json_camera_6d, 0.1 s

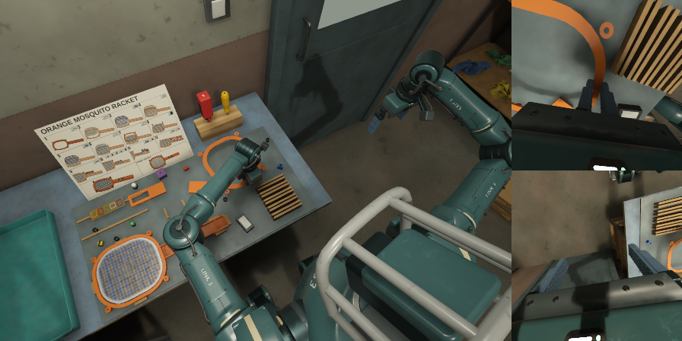R 395 -146 836, -3 45 89, -87 42 -25, 110. L -31 34 1004, -3 45 89, 58 74 -35, 14. Base. Camera 989, 3 -46 -89
{"right": {"position": [0.395, -0.146, 0.836], "rotation": [0.484, 0.786, -0.384, -0.874, 0.418, -0.247], "gripper": 0.110}, "left": {"position": [-0.031, 0.034, 1.004], "rotation": [0.815, -0.506, 0.283, 0.579, 0.738, -0.347], "gripper": 0.014}, "base": [0.000, 0.000, 0.000]}

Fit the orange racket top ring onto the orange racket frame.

{"right": {"position": [0.395, -0.146, 0.836], "rotation": [0.484, 0.786, -0.384, -0.874, 0.418, -0.246], "gripper": 0.110}, "left": {"position": [-0.064, 0.056, 0.988], "rotation": [0.715, -0.613, 0.336, 0.698, 0.647, -0.307], "gripper": 0.000}, "base": [0.000, 0.000, 0.000]}
